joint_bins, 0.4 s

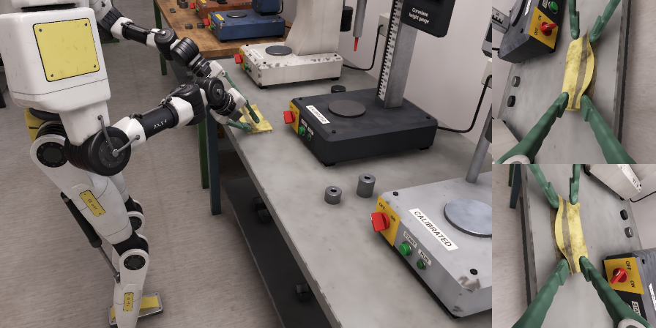R joints 10 11 -37 102 -4 -48 -53, 480 -20 894, 62 41 -67, 73 0 68, 21. L joints 18 34 -46 106 -11 -40 -28, 482 128 893, 63 -40 -67, -73 0 -69, 22. Torso joints 587. Camera 128 -1146 1499, 24 80 -54, 96 -29 0

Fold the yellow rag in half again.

118 135 121 149 143 120 120 50 117 137 127 149 139 121 123 45 128
